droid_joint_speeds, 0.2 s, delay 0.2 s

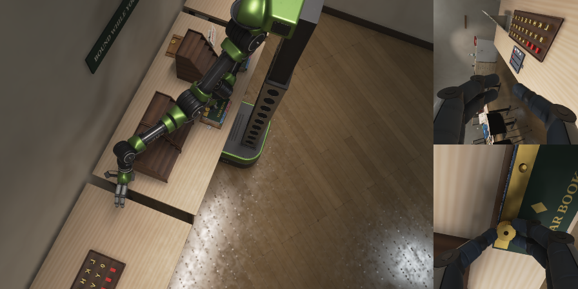R joints -85 13 71 -38 -71 -104, 190 262 85, -1 0 -100, -96 -30 1, 17, tips 0 -19 145, 12 16 146, -12 15 146. L joints 59 38 55 -18 -71 47, 359 924 300, -19 91 -37, 13 -35 -93, 18, tips 0 18 146, 12 -17 147, -12 -17 147. Torso joints 836. Base. Camera -12 1059 1723, 5 -35 -94, -94 -33 7

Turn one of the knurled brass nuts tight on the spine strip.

[0.13, 0.49, -0.77, 0.63, -0.91, 1.79, 0.98, 0.000, 0.000, 0.000, 0.000, 0.000, 0.000, 0.000, 0.000, 0.000, 0.00, 0.00, -0.01, 0.00, 0.00, 0.00, 0.86, 0.000, 0.000, 0.000, 0.000, 0.000, 0.000, 0.000, 0.000, 0.000, 0.000, 0.000, 0.000, 0.00]
